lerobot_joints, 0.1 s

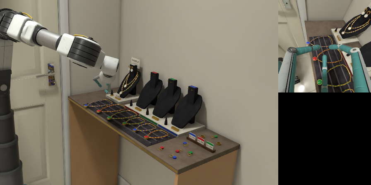R joints 61 79 -87 127 84 -23 88, 515 -186 167, 41 67 -62, 73 -65 -23, 32, tips 0 -22 200, 20 11 200, -19 11 200. Torso joints 495. Base. Camera -541 -1544 722, 66 68 -32, 72 -69 4
{"j1.pos": 61.0, "j2.pos": 78.8, "j3.pos": -87.3, "j4.pos": 127.1, "j5.pos": 84.0, "j6.pos": -22.8, "j7.pos": 88.3, "grip.pos": 18, "thumb_x.pos": 0.0, "thumb_y.pos": -22.2, "thumb_z.pos": 199.8, "index_x.pos": 19.6, "index_y.pos": 11.5, "index_z.pos": 199.7, "middle_x.pos": -19.2, "middle_y.pos": 11.2, "middle_z.pos": 199.8, "t1.pos": 495.1, "forward.pos": 0.0, "left.pos": 0.0, "turn_left.pos": 0.0}

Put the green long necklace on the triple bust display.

{"j1.pos": 69.0, "j2.pos": 72.7, "j3.pos": -91.6, "j4.pos": 125.7, "j5.pos": 88.3, "j6.pos": -39.8, "j7.pos": 80.5, "grip.pos": 18, "thumb_x.pos": 0.0, "thumb_y.pos": -22.1, "thumb_z.pos": 199.8, "index_x.pos": 19.8, "index_y.pos": 11.6, "index_z.pos": 199.8, "middle_x.pos": -19.5, "middle_y.pos": 11.3, "middle_z.pos": 199.8, "t1.pos": 494.7, "forward.pos": 0.1, "left.pos": 0.0, "turn_left.pos": 0.0}
